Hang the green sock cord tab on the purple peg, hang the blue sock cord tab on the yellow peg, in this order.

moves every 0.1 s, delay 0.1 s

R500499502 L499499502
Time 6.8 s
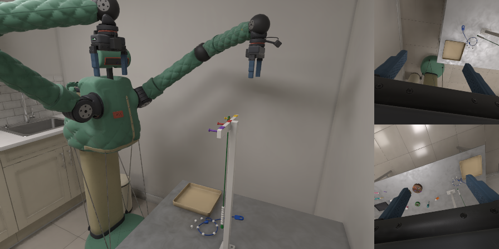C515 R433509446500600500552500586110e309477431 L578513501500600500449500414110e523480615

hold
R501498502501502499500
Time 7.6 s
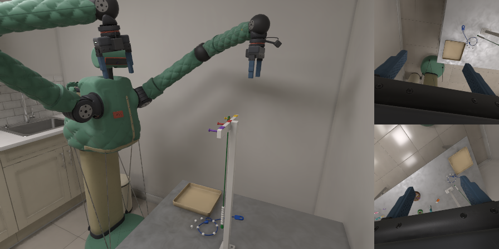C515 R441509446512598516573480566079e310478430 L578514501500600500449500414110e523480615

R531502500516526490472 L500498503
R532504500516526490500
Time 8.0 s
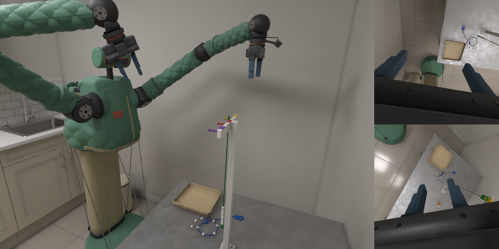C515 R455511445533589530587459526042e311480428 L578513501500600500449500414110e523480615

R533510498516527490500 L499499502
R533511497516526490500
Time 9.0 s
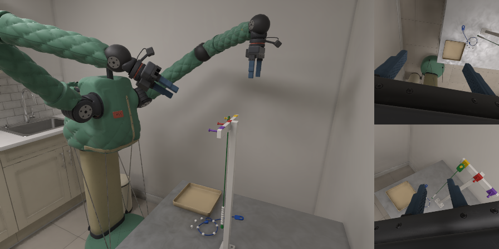C515 R492525439585552513541453422042e320467435 L578514501500600500449500414110e523480615

R525510494513523492500
R516507496509516494500
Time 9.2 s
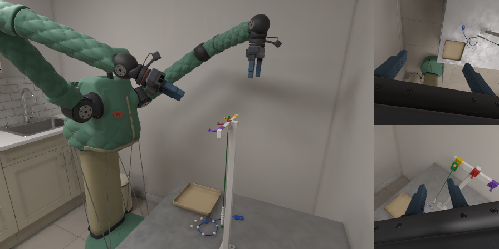C515 R498527438589546502522461411042e329457444 L578514501500600500449500414110e523480615

R510504497506511495500
R508503498505509496500e528494504
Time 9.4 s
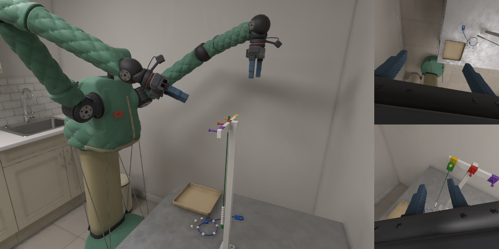C515 R502529437590543495511466407042e336450450 L578514501500600500449500414110e523480615

R509503498505509497500e527500497
R511504499506511497500e526505491
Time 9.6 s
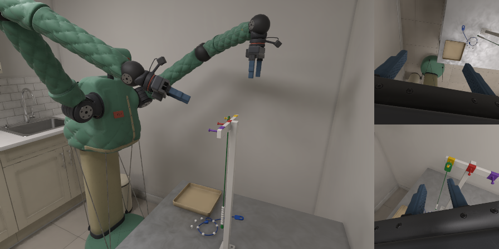C515 R504530436591540491504470405042e340448452 L578514501500600500449500414110e523480615

R517506497509516495500e532509485
R524510495512521493500e541513480
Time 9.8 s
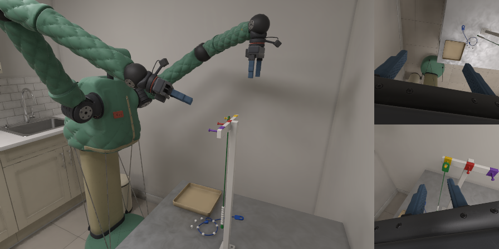C515 R506531435591539485495475403042e343449451 L578513501500600500449500414110e523480614

R525511494513523492500e544516478
R522511495513522492500e542518478
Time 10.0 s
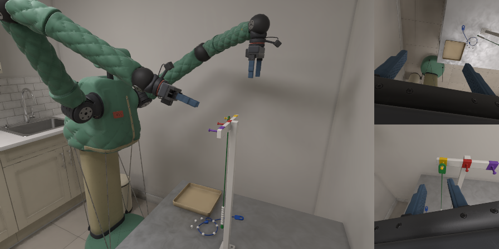C515 R512534434589536474478485404042e350450449 L578513501500600500449500414110e523480615

R516508496510516494500e535517481
R510505498506510496500e527514486
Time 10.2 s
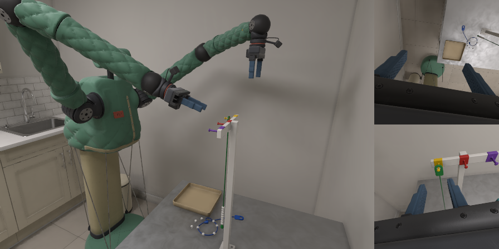C515 R517537432586535463462496407042e357453445 L578514501500600500449500414110e523480614

R505501500503505498500e519513488
R502499502501502499500e514512488
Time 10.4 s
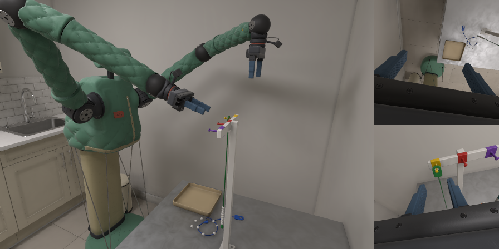C515 R519538431585535459457500410042e361456442 L578514501500600500449500414110e523479615

Re511509491
hold
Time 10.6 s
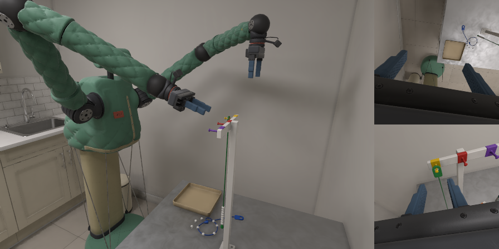C515 R519538432584534459456501410042e361457440 L578513501500600500449500414110e523479615

hold
hold
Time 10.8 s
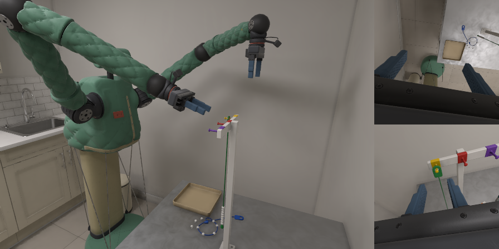C515 R519538432584534459456501410042e361458440 L578513501500600500449500414110e523479615

hold
hold
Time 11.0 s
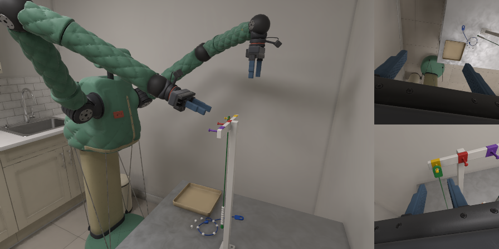C515 R520538432584534459456501410042e362458440 L578514501500600500449500414110e523480615

hold
R498497503
R498496503
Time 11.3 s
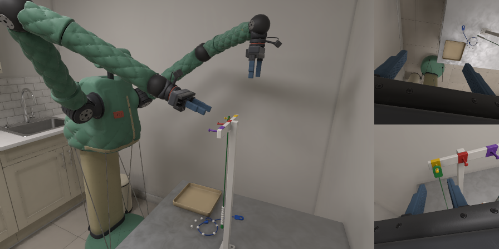C515 R520538432584534459456501410042e361458440 L578514501500600500449500414110e523479615

hold
hold
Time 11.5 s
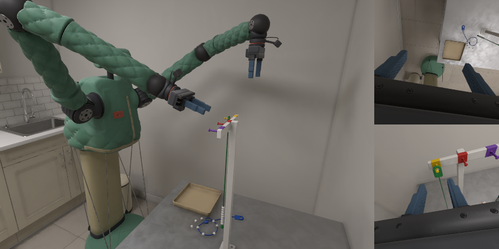C515 R519537432584534459456501410042e361458440 L578513501500600500449500414110e523480615

hold
R502500500e512509491
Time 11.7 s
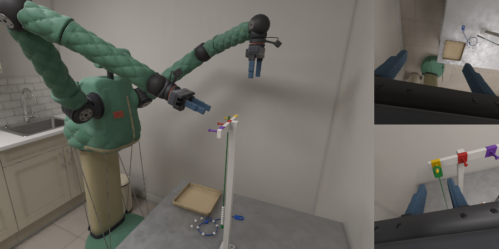C515 R519537432584534459456501410042e361458440 L578513501500600500449500414110e523480615

R507503498e515516485
R516508492e521527475
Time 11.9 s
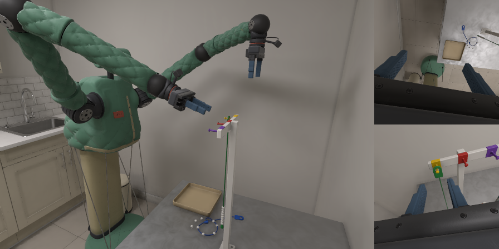C515 R520538431584534459456501410042e361459439 L578513501500600500449500414110e523479615

R524512487e527538468
R527514485e528543466
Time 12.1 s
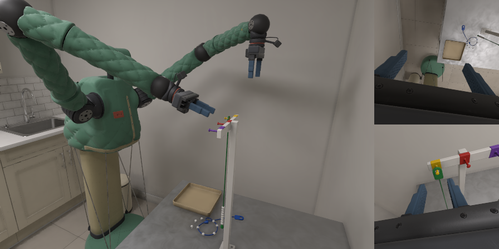C515 R524540429584535459456501410042e364463435 L578513501500600500449500414110e523480615

R527513487e528543469
R522509490e524538474 L499498503
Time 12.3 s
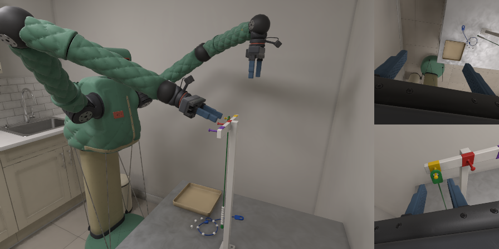C515 R531544425584535459456500410042e368471428 L578514500500600500449500414110e523480614

R515505494e520532480
R508501498e515524486
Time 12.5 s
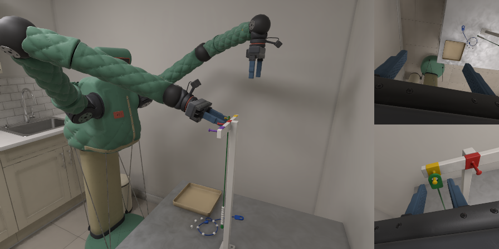C515 R535546423584535459456501410042e372479423 L578514500500600500449500414110e523479615

R504499500e512518491
Re511511495
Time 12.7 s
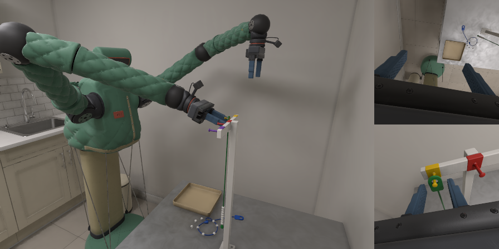C515 R537547422584535459456500410042e373483420 L578513501500600500449500414110e523479615

hold
hold
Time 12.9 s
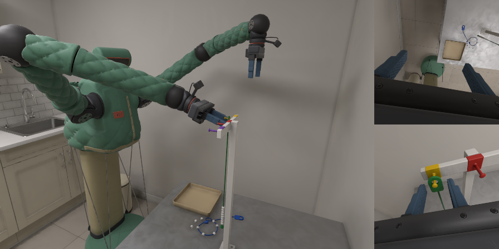C515 R537547422584534459456500410042e373485419 L578513501500600500449500414110e523479615

R500499502500500500460
R500498502500500500460
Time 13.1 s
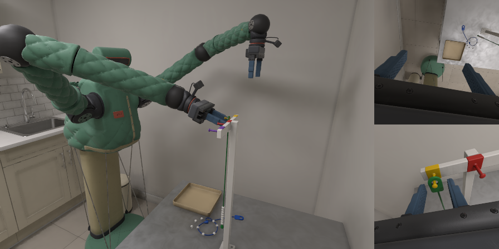C515 R537547422584534459456501410042e373485419 L578514501500600500449500414110e523479615

R500498502500500500460
hold
